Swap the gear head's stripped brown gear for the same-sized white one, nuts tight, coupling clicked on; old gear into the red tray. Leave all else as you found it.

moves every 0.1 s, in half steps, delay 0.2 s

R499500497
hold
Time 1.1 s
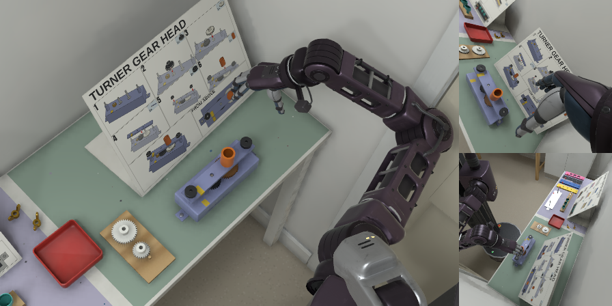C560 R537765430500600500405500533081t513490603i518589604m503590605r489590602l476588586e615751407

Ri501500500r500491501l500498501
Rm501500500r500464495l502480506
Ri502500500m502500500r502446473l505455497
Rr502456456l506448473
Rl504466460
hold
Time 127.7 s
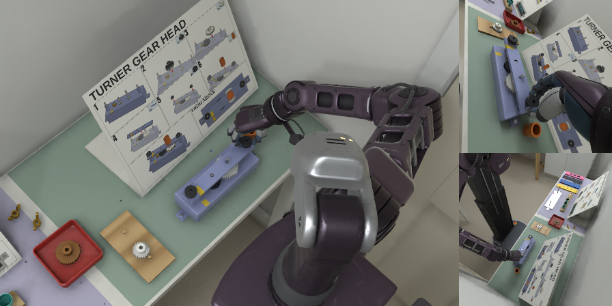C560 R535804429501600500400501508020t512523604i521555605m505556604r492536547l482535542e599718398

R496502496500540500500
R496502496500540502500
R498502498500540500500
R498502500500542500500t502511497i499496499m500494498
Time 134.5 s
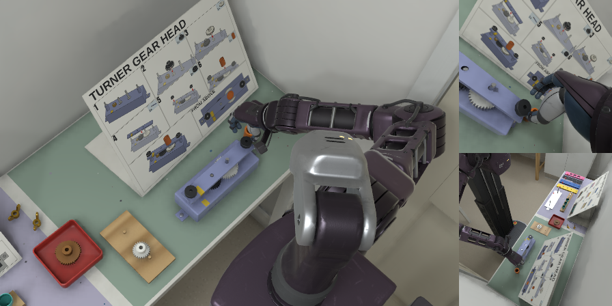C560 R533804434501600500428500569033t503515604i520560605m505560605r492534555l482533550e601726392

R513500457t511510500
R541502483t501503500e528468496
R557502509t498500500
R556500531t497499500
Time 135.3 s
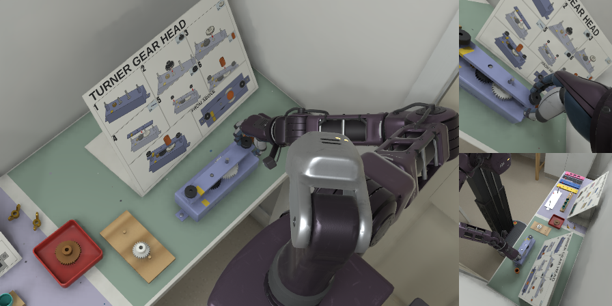C560 R538804428499600500427499568037t513519605i522567606m506569607r492534555l482533550e606721390

R455496517i500498500m500501500
R441498490
R442498468
R455500449i500501500
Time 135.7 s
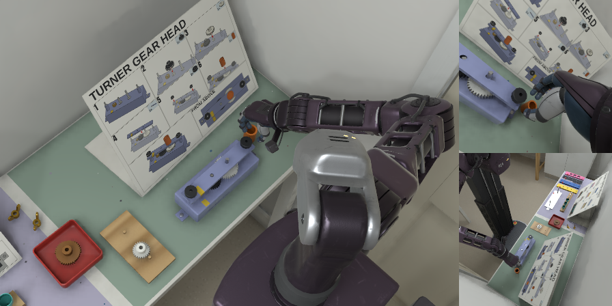C560 R538804436500600500428500569028t513519605i520559605m505559605r492534555l482533550e602722393

R466498436t511504500
R486496439t518509501
R513498457t512510499
R541502483t502502500
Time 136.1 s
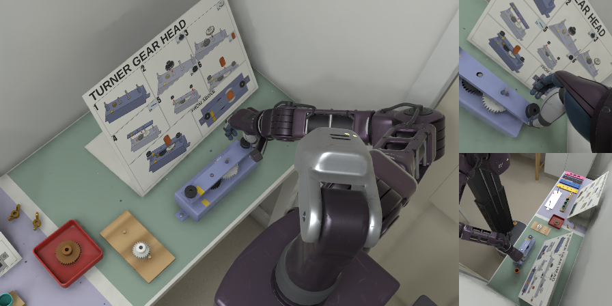C560 R530804428500600500428500569036t506511604i520560605m505560605r492534555l482533550e601727391

R556502507t498500500
R556500531
R549502551t498499500
R534504560m497487498
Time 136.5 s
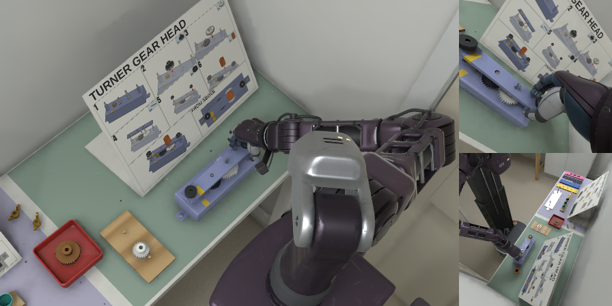C560 R534804423499600500428499569030t515519604i520560605m506564606r492534555l482533550e605724389

R517504557i497492499m498486497
R482500537i498491499m500496499
R455496515i500498500m500501500
R439498488
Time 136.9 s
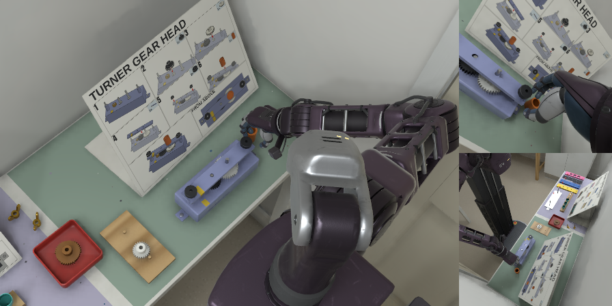C560 R541805433500600500428500569029t513519604i520561605m505559605r492534555l482533550e605720392

R442498468i500501500m500502501
R455500451i500501500
R466498438t510505501
R486496441t516511501
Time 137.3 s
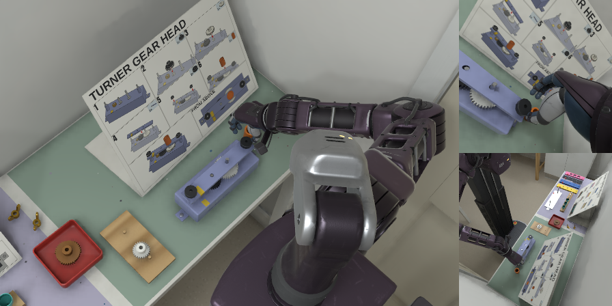C560 R533804434501600500428500569033t503514604i520559605m505560605r492534555l482533550e601725393

R513498457t509510500
R543502483t501502500
R556502507
R556500531t497498500
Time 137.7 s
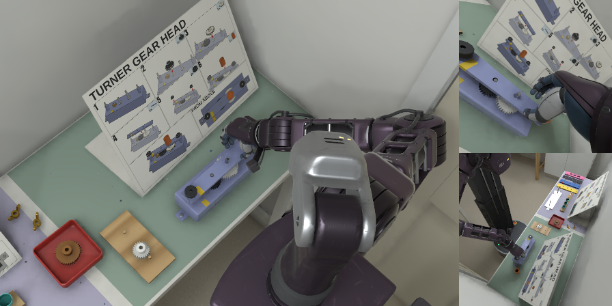C560 R530804424500600500428500569028t515519604i520560605m505560605r492534555l482533550e603727389

R549502549
R533504558m497486497
R517504557i497492499m498486497
R482500537i497490499m500497499
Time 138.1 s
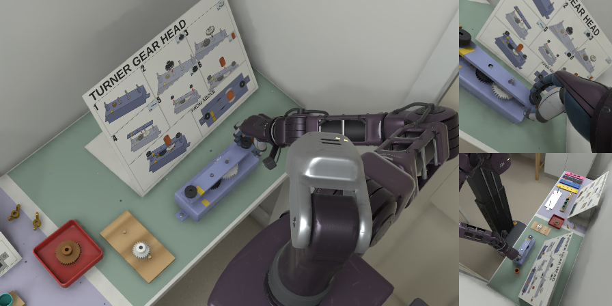C560 R538804427499600500427499568038t513519604i523567606m506570607r492534555l482533550e606721390

R455496517i499497500m500501501
R439498490i500500501
R442500468i501501500
R455500449m500501500e493524490
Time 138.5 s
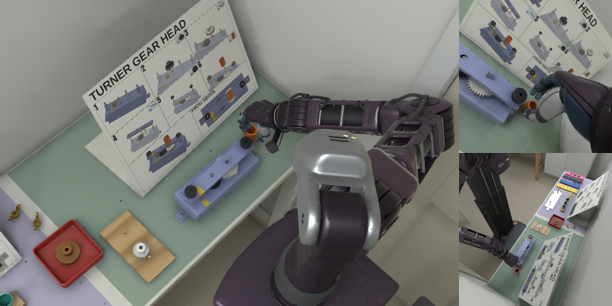C560 R538805436500600500428500569028t513518604i519559605m505558605r492534555l482533550e602722394

R468498438t511506501i500501500e503518486
R486496441t517511501
R513498457
R541502483t501502500
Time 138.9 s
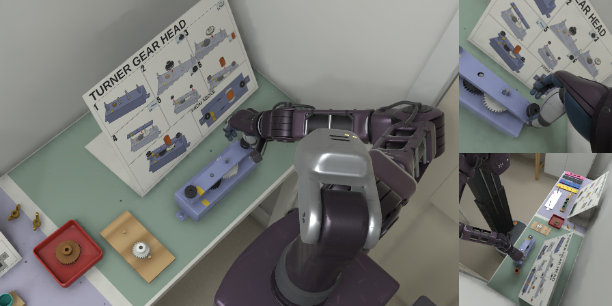C560 R530805428500600500428500569035t507512605i520560605m505560605r492534555l482533550e601726392

R556502507t498499500
R556500531
R549500551t498499500
R534504560m497487498
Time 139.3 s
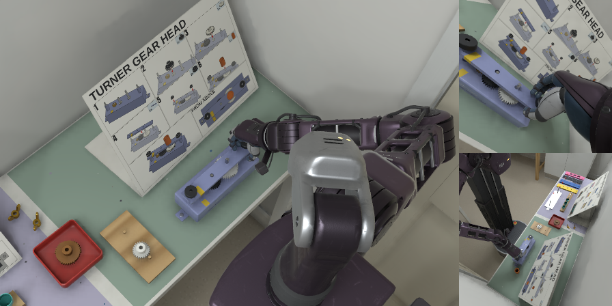C560 R534804423499600500428499569030t514520605i520561606m507564606r492534555l482533550e605724390

R519504555i497492499m498486497
R502500534i498491499m500496499
Ri500497499m500501500
Ri501500500
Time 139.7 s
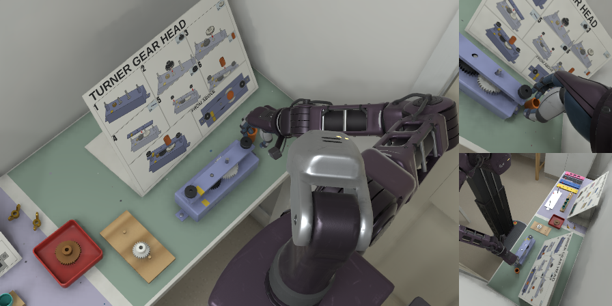C560 R541805433500600500428500569030t513518605i520562606m505559605r492534555l482533550e604719393

hold
hold
R480500503
R460498502
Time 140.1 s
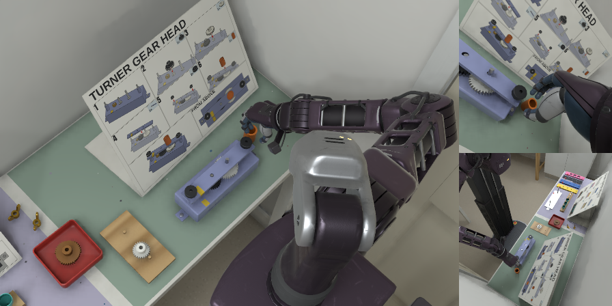C560 R541805435500600500428500569029t513519605i520559605m505560605r492534555l482533550e604719394

R445498489
R446498471
R453498453
R464498440t509504500
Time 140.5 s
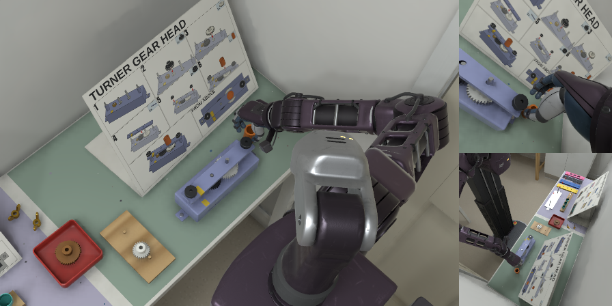C560 R535805435500600500428500569029t511518605i520560605m505560605r492534555l482533550e601722394

R480498437t518506501
R501496448t520512501
R532500474t505504500
R550502499t498500500
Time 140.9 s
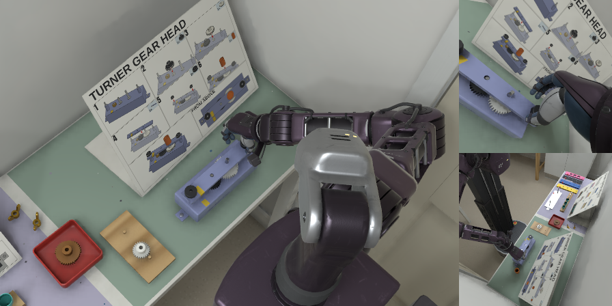C560 R529805426500600500428500569032t510516604i520560605m505560605r492534555l482533550e601727391

R555502523
R550502539
R544502560m498494499
R532504568m495487498
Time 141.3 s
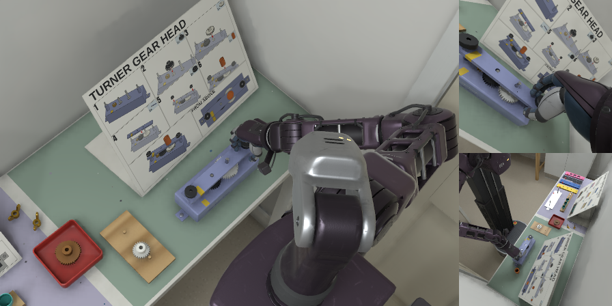C560 R535804423499600500427499569031t514519604i520560605m508566606r492534555l482533550e605723390

R514502565m496484497
R480502537i496493499m498495499
R452496507i499498500m499501500
R439496482m500503501
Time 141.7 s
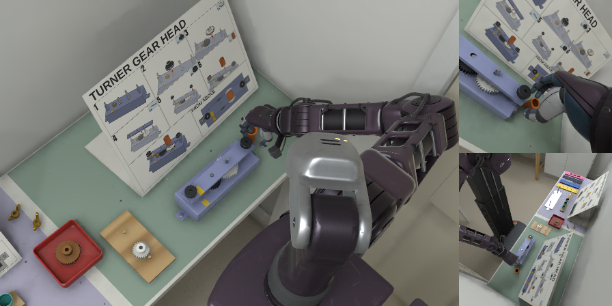C560 R541805434500600500428500569029t513519604i521561606m506559605r492534555l482533550e604719394

R443498461i500501500
R455498449
R472498440t512505501e505514486
R486496443t518510502
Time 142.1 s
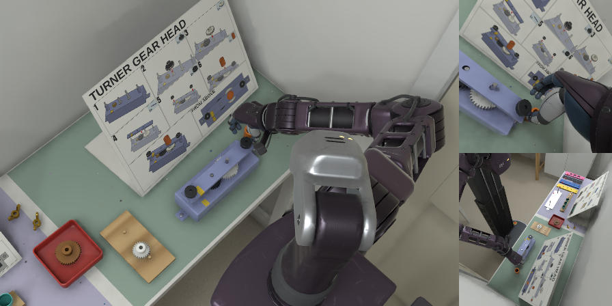C560 R533805434501600501428500569033t502514603i520560605m505560605r492534555l482533550e600724394

R517500485t512510500
R540502526t502502500
R538502536t498499500
Rt496498500
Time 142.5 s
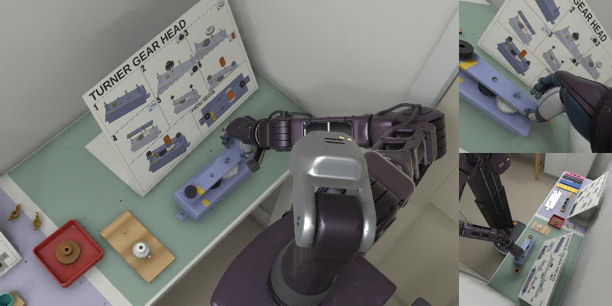C560 R530804425500600500428500569028t515519605i520560605m505560605r492534555l482533550e602725392

hold
hold
hold
hold
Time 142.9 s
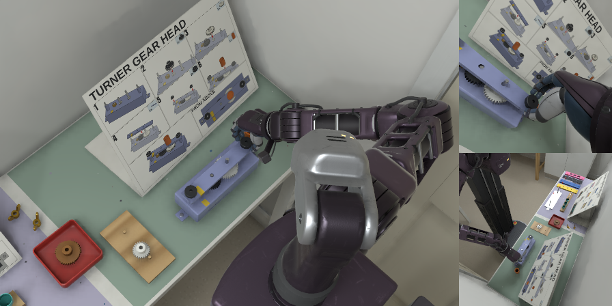C560 R535805430500600500428500569029t513519605i520560605m505560605r492534555l482533550e603722393

R500502500500502500500t500505500i500495500m501495500
R500502498500504500500
R498500498500506500500t500505500i500495500m500495500
R498498498500510500500t500501500i500499500m500499500
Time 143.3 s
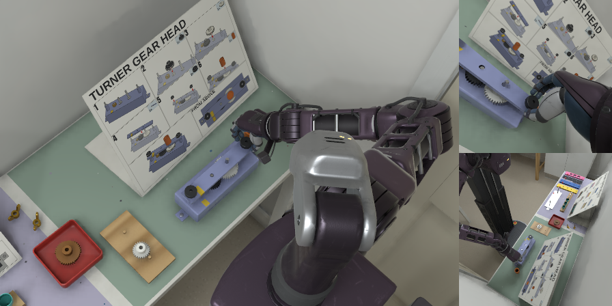C560 R535805430500600500428500569028t513519605i520560605m505559605r492534555l482533550e603722393

R498500498500530500500t501512497i499495499m499494498r500500499
R498500498500554500500t502523492i499490497m499489495r500500497l500500498
R498500498500560500500t504530487i498486495m499485493l501500498
R498498498500552500500t505529488
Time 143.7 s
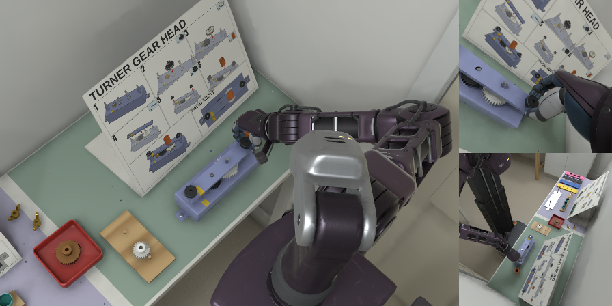C560 R535805430500600500435500576023t512521605i520556605m505557606r492534555l482533550e603724391

R500498500500532500500t507528488i498486495m500484493r500500498l501500498
Rt509528488r500500498
Rt511528488r500500498l500500498
R500498500r499500498l500500498
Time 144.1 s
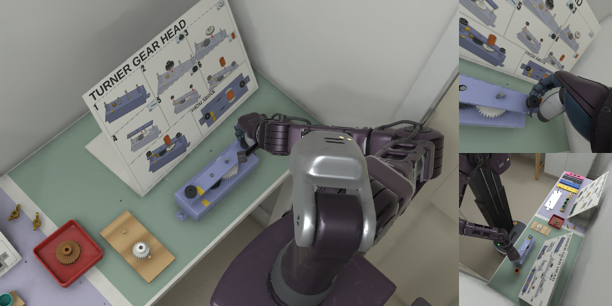C560 R535805429499600500463500593019t507524604i520554605m505556605r492534552l483533547e602733386

hold
R500498500500516498500t512529488r500500498l500500498
R500498500500542498500e481530487
R500498500500560498500
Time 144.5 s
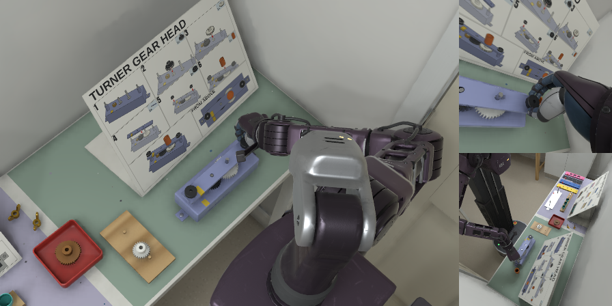C560 R535805429500600500464500593019t508524604i521554605m506556605r491534550l482533545e601733386

R500498500500558500500
R500498500500542500500t514529488i496486495r499501499l500501499
hold
R500498498
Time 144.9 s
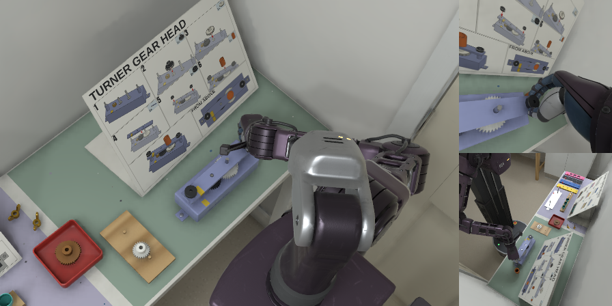C560 R535805429500600499497501600019t507524604i522554605m506556605r492534548l482533544e597740382

R498498498502502500500t516529488r500501499l500501500
Rt515528488i497486495m499488495
Rm499489495r500501499
Rt512521493i498490497m499492497r500501500
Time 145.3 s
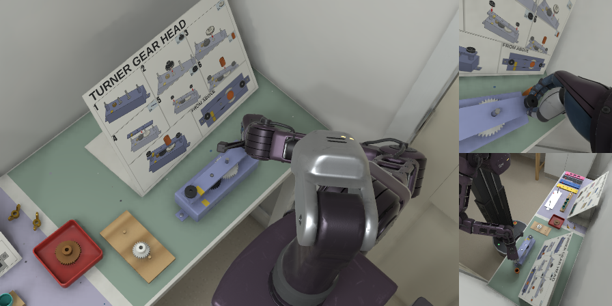C560 R536805430500600500503500600019t509523604i521555605m506554605r491535547l482534543e596742381

R494498498500494500500t504507499i499496499m500497499r499500500
R494498498500486500500t500499500i500501500m500501500r500499500
R494500498498484500500t500497500i500503500m501503500
R496494498498486500500t501500500i500501500m501500500
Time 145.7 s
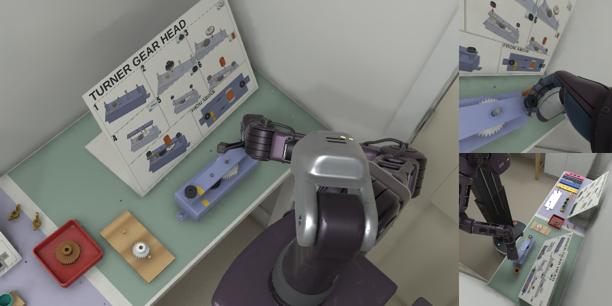C560 R536805430500600501501499600020t509522604i521555605m505554605r491536547l482535543e596742381

R498462502500488500500t501499500i500502500m500502500
R503434512500484500500t502491500i500508500m500509500r500500501l500500501
R513446545500472500500t503489499i500509500m499511499r500499503
R523484577500460500500t503492500i499507500m500508500r500499506l501498504
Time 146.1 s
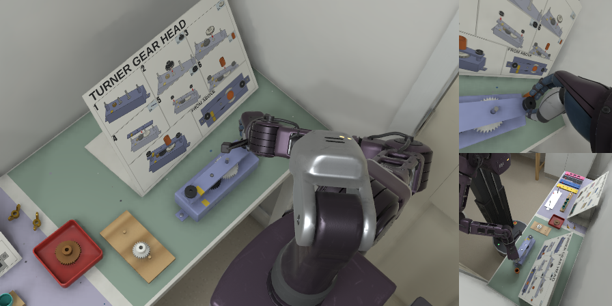C560 R535801430500600500491500600025t509520604i521558605m506557605r491535547l482535543e598739383

R525536581500452500500t502498500l500499503
R518572561500452500500l501498503
R510586531502458500500r500500502l501499502
R503574512502466500500r500500502l501499502
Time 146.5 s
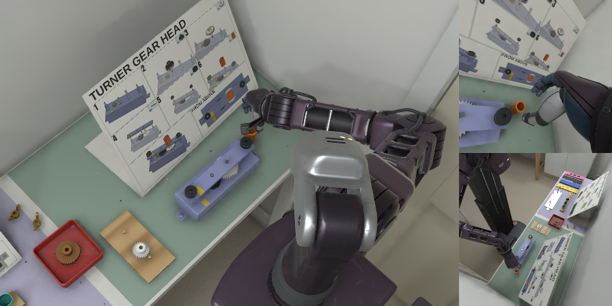C560 R539800443500600499466501594043t512511604i520566605m506567605r492534553l482533547e601729390

R500546500502480500500
Rl500500501
R500504498r500500501l500500501
hold
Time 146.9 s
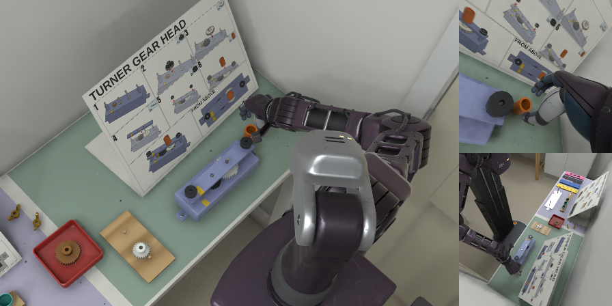C560 R540812446501600500449500586042t512512604i520566605m506567605r492534555l482532549e596732391

hold
R496520498
R496538500
R496546500
R498536500500500500500t500506500i500494500m500494500
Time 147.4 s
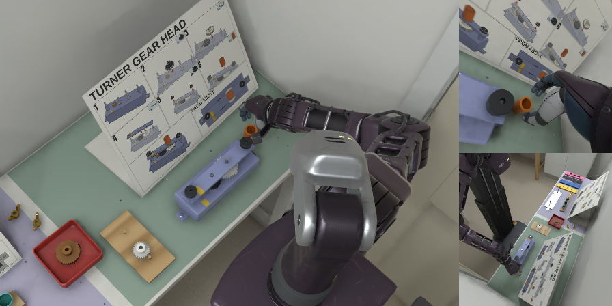C560 R540814446500600500448500586042t512512604i520566605m506567605r492534555l482532550e596733390

R498522498t500512500i500488500m500488500
R498512498t500512500i500488500m500488500
Rt500511500i500490500m500489500
Rt501503499i500498499m500499499
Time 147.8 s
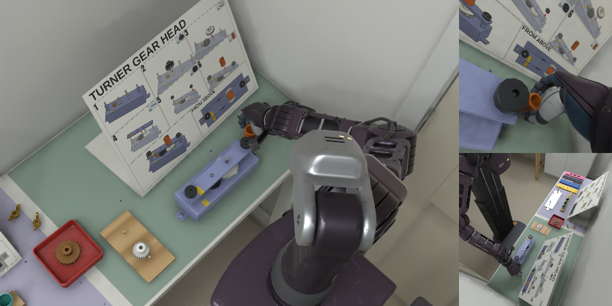C560 R540821446500600500448500586032t512517604i520561605m506561605r492534556l482532550e591737389

Rt502514496i499495498m499495497r500501498l500501499
Rt503523492i498491496m499491495r500500497l501500498
Rt503525491i498488496m499489495
Rt502525491i498486496m500488495r500500498l501500498
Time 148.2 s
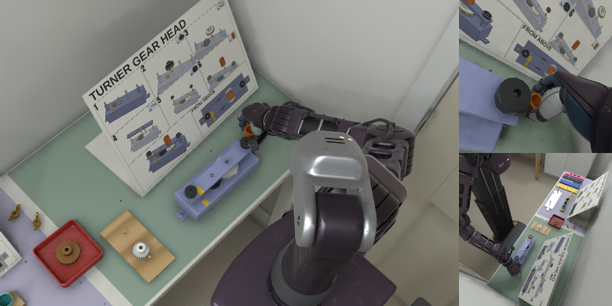C560 R540821446500600500448500586025t512519605i520557605m506557605r492534555l482532549e591738389

Rr500500498l500500498
Rt502524492r500500498
Rr500500498l500500498
R500484498
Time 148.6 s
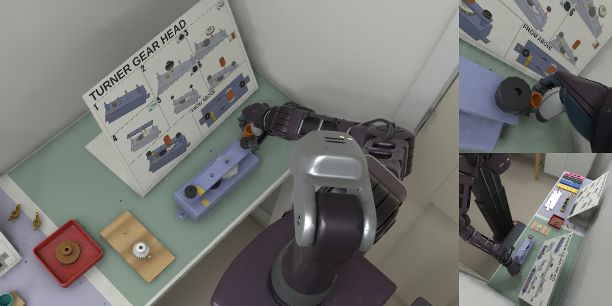C560 R540822446500600500448500586023t513521604i520557605m505557605r492534552l483533547e591738389

R500458498r500500498l500501498
R500426498500498500500e539446520
R498398496500494500500
R491390483500484500500m499488496r500501498l500501499
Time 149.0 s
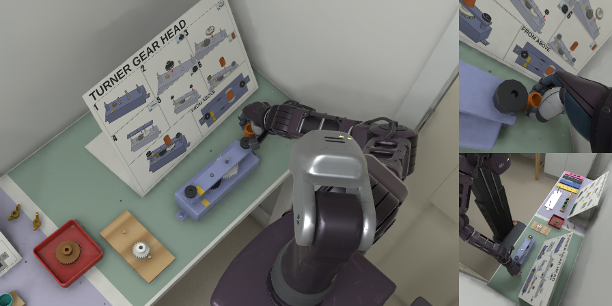C560 R540819446501600500449500586023t513521604i520556605m505557605r492534550l482533545e593736389

R475396457500474500500
R460420430498464500500
R448452407498462500500
R444480397498462500500
